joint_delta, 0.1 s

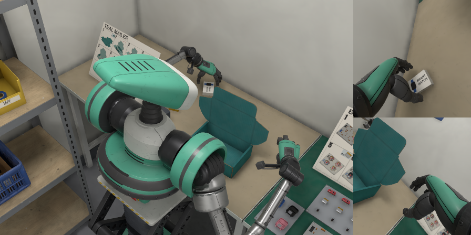R joints -18 35 32 131 80 -55 -31, 433 -299 164, 45 27 -85, 74 43 52, 59, tips 15 10 124, 24 84 125, 7 84 125, -10 40 66, -22 39 60. L joints 65 28 -40 50 71 -63 -55, 688 251 65, 15 10 -98, -59 81 -1, 83, tips 16 1 125, 21 -97 126, 4 -99 126, -12 -97 122, -28 -98 105. Torso joints 253. Base. Camera -539 -623 1269, 54 48 -70, 67 -75 0

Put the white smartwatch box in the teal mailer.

R500500500500500500500501t500500500i500500500m500500500r500500499l500500500 L486485501472500526472481t499489500i500509499m500511500r500512500l500509503 B500500500
